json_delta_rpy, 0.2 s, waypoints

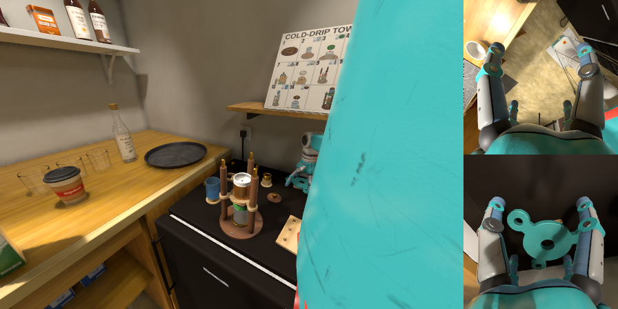R 159 -747 21, 0 1 -100, 52 -86 -1, 126, tips 0 -72 123, 73 0 123, 0 72 123, -73 0 123. L 477 103 428, 0 0 -100, 0 -100 0, 126, tips 0 73 123, 73 0 123, 0 -73 123, -73 0 123. Base. Head -58 25. Camera 125 -78 444, 48 -77 -42, -85 -53 0

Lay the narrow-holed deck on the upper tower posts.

{"right": {"position": {"x": -0.1, "y": 0.0, "z": 0.0}, "grip": 0.85, "thumb": {"thumb_x": 0.0, "thumb_y": 12.1, "thumb_z": 0.1}, "index": {"index_x": -12.3, "index_y": 0.0, "index_z": 0.1}, "middle": {"middle_x": 0.0, "middle_y": -13.2, "middle_z": 0.1}, "ring": {"ring_x": 12.3, "ring_y": 0.0, "ring_z": 0.1}}, "base": {"forward": 0.1, "left": -0.1, "turn_left": 0.0}}
